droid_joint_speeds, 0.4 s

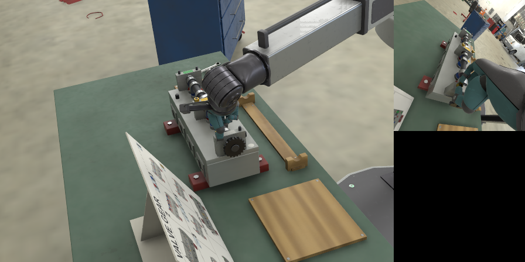R joints -22 87 309 -31 -109 123, 765 187 148, 0 -1 -100, -26 -96 1, 0, tips 17 36 104, 18 62 104, 7 33 70, -7 29 64, -17 31 56. Torso joints 711. Base. Camera 1052 1185 850, -19 -81 -55, -95 30 -12

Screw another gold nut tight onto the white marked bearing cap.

[-0.04, 0.00, -0.169, -0.26, 0.86, -1.26, 1.00, 0.000, -0.009, 0.003, -0.003, 0.006, 0.000, 0.000, 0.000, 0.000, 0.001, -0.001, 0.000, 0.000, 0.000, 0.000, 0.000, 0.000, 0.000, 0.000]
